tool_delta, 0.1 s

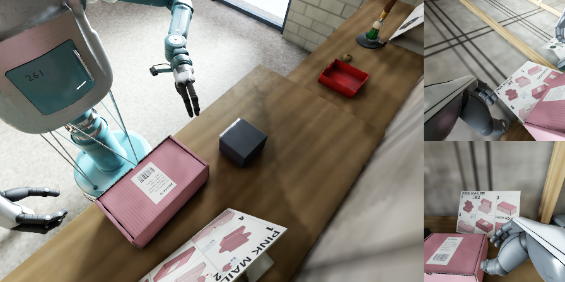R -357 538 172, 57 73 38, 56 0 -83, 41, tips 15 19 125, 21 75 125, 4 74 125. L -63 535 436, 24 67 -70, -21 74 63, 45, tips 15 -17 124, 21 -77 125, 4 -76 125. Base. Camera 1516, -1 85 53, 100 1 0

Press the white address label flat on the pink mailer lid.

R496502492500500501501t500500499i500500500m500500500 L500500500500500500501t500500500i500500500m500500500 B500500500
